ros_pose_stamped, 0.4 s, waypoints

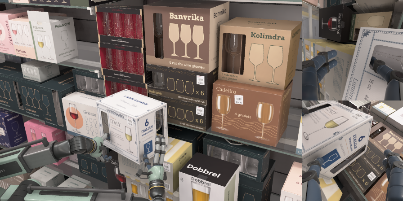R 447 -519 1176, 69 54 48, -8 -60 80, 126, tips 0 -74 146, 12 74 147, -12 74 147. L 465 -261 1088, 82 11 -56, 55 9 83, 67, tips 0 43 145, 12 -41 146, -12 -41 147. Camera -519 -1190 1924, 75 52 -41, 55 -83 -5
right_pose: {position: {x: 0.4471, y: -0.5190, z: 1.1760}, orientation: {x: 0.315, y: 0.400, z: 0.837, w: 0.201}}
right_gripper: {position: 0.1261}
right_thumb: {thumb_x: 0.0000, thumb_y: -0.0735, thumb_z: 0.1460}
right_index: {index_x: 0.0115, index_y: 0.0736, index_z: 0.1467}
right_middle: {middle_x: -0.0115, middle_y: 0.0737, middle_z: 0.1467}
left_pose: {position: {x: 0.4654, y: -0.2612, z: 1.0880}, orientation: {x: 0.575, y: 0.669, z: 0.349, w: 0.314}}
left_gripper: {position: 0.0666}
left_thumb: {thumb_x: 0.0000, thumb_y: 0.0429, thumb_z: 0.1451}
left_index: {index_x: 0.0115, index_y: -0.0407, index_z: 0.1463}
left_middle: {middle_x: -0.0115, middle_y: -0.0409, middle_z: 0.1467}

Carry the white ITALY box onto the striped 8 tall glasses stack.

right_pose: {position: {x: 0.4813, y: -0.5568, z: 1.1777}, orientation: {x: 0.305, y: 0.390, z: 0.848, w: 0.189}}
right_gripper: {position: 0.1255}
right_thumb: {thumb_x: 0.0000, thumb_y: -0.0760, thumb_z: 0.1450}
left_pose: {position: {x: 0.4788, y: -0.3115, z: 1.0869}, orientation: {x: 0.584, y: 0.662, z: 0.354, w: 0.310}}
left_gripper: {position: 0.0650}
left_thumb: {thumb_x: 0.0000, thumb_y: 0.0419, thumb_z: 0.1461}
left_index: {index_x: 0.0115, index_y: -0.0412, index_z: 0.1465}
left_middle: {middle_x: -0.0115, middle_y: -0.0420, middle_z: 0.1462}
